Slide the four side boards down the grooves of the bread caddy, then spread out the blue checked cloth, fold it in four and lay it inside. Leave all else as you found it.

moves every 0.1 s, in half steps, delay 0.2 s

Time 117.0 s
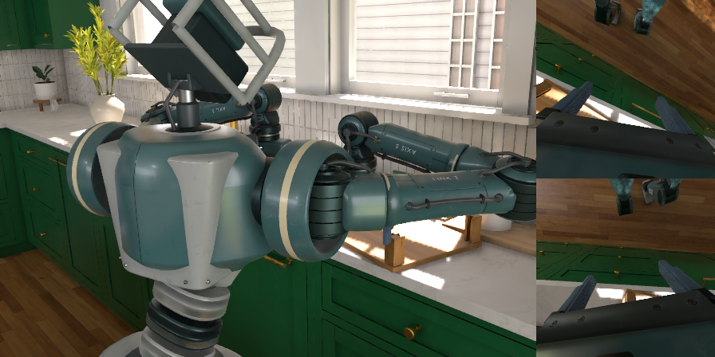C515 R545596505500600500416500554110e598558456 L499586545500600499415500553110e436550582

hold
R500494500 L500494500
R500480500e500482500 L500480500e500482500
R500464500e500464500 L500464500e500464500
R500454500e500454500 L500454500e500454500
R500452500e500454500 L500452500e500452500
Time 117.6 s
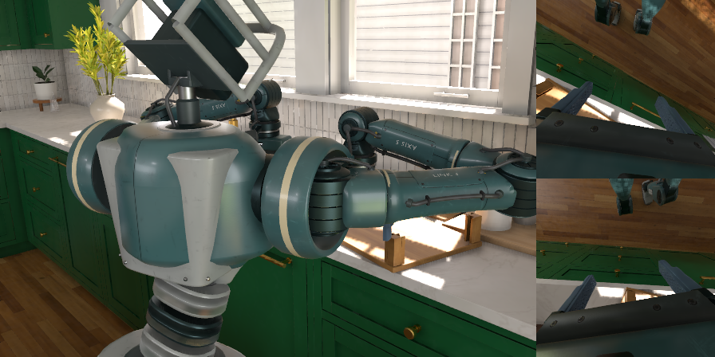C515 R545592505500600500416500554110e598554456 L499581545500600499415501553110e436546582

R500454500e500454500 L500454500e500454500
R500464500e500460500 L500464500e500460500
R500482500e500476500 L500482500e498478501
hold
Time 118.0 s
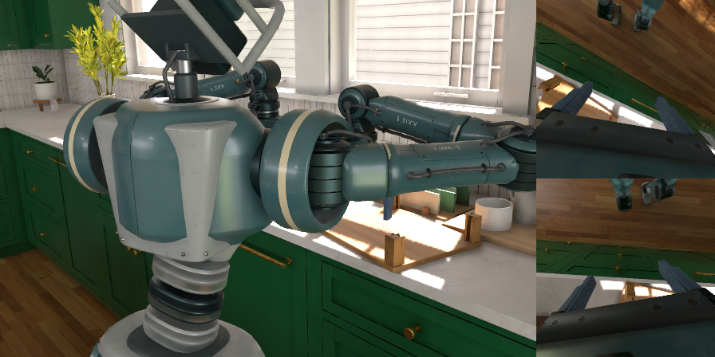C515 R545582505500600500416500554110e598544456 L499571545500600499415500553110e436536582

hold
hold
hold
hold
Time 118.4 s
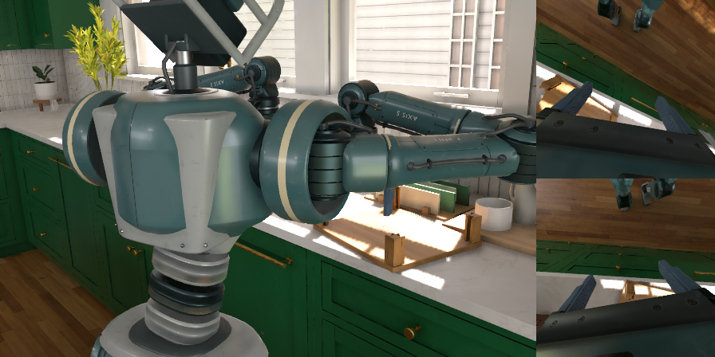C515 R545581505500600499416500554110e598543456 L499571545500600499415500553110e436535582

B500501498
B500503493
B500506487
B500510481
B500513475
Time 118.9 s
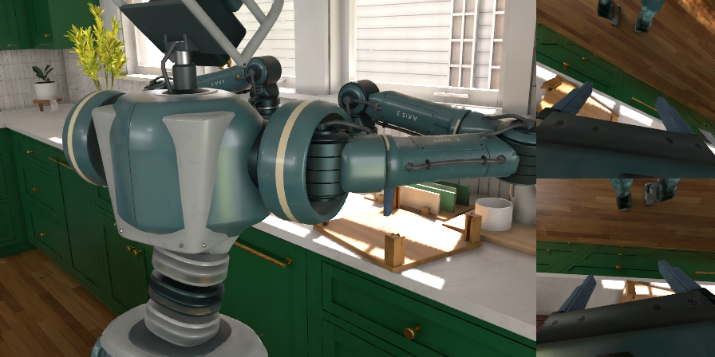C515 R544581504500600500417500556110e597543454 L500571545500600499416500555110e437535583

B500515468
B500518463
B500521458
B500523453
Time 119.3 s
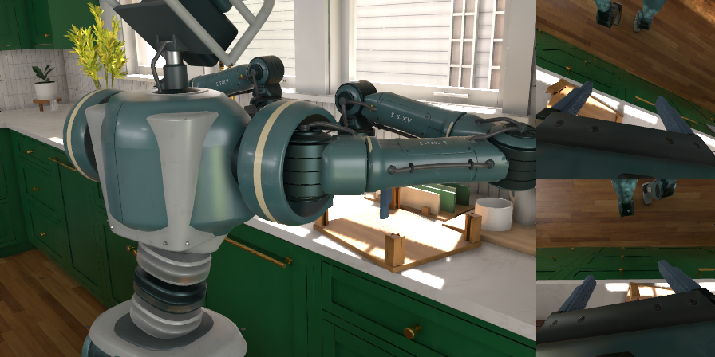C515 R542581500500600500422500563110e590543446 L501571545500600499422500562110e443535589

B500525447
B501528443
B501530439
B501532434
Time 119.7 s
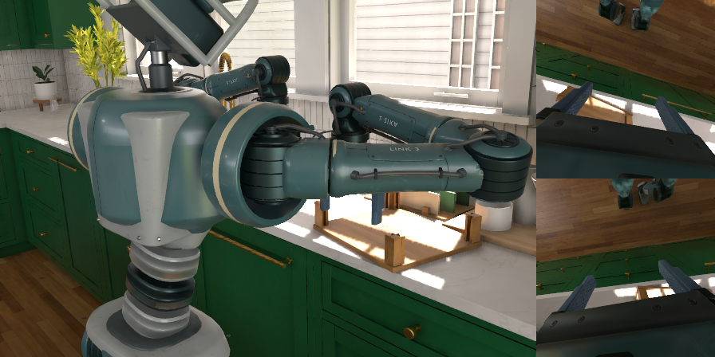C515 R538581494500600500433500574110e577543433 L505571545500600499433500574110e454535597

B501534431
B501535428
B501536425
B502537423
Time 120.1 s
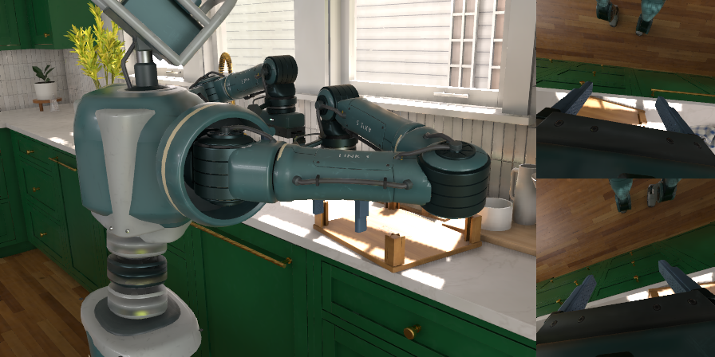C515 R530581486500600500453500588110e556543419 L509571544500600499452500588110e470535605

B502538422
B502539421
B501539420
B501539419
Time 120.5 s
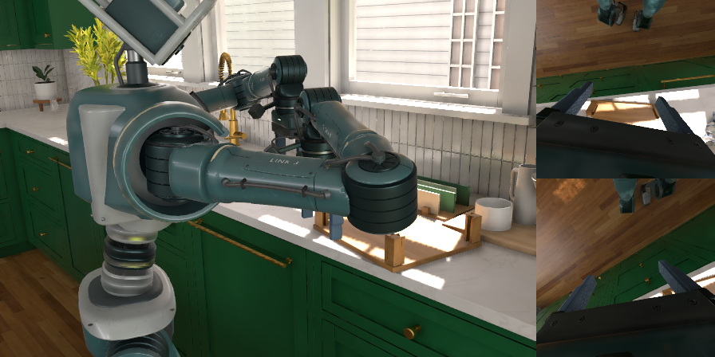C515 R520581481500600500475500597110e530543409 L514571542500600499474500597110e490535611

B502539419
R500500500 B502539420
B502538422
B501537423
